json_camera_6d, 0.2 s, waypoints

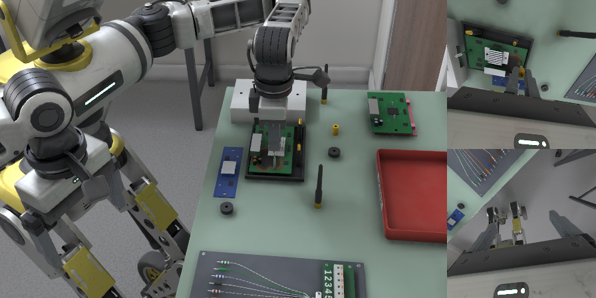R -186 106 678, 7 75 66, -56 58 -59, 110. L 99 -15 968, 7 75 65, -15 65 -74, 13. Base. Camera 725, -7 -75 -66
{"right": {"position": [-0.186, 0.106, 0.678], "rotation": [0.824, 0.327, -0.462, -0.562, 0.575, -0.595], "gripper": 0.110}, "left": {"position": [0.099, -0.015, 0.968], "rotation": [0.987, 0.040, -0.159, -0.146, 0.655, -0.741], "gripper": 0.013}, "base": [0.000, 0.000, 0.000]}

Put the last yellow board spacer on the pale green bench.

{"right": {"position": [-0.187, 0.106, 0.677], "rotation": [0.824, 0.327, -0.462, -0.562, 0.575, -0.594], "gripper": 0.110}, "left": {"position": [0.092, -0.014, 0.945], "rotation": [0.989, 0.035, -0.146, -0.133, 0.662, -0.738], "gripper": 0.009}, "base": [0.000, 0.000, 0.000]}
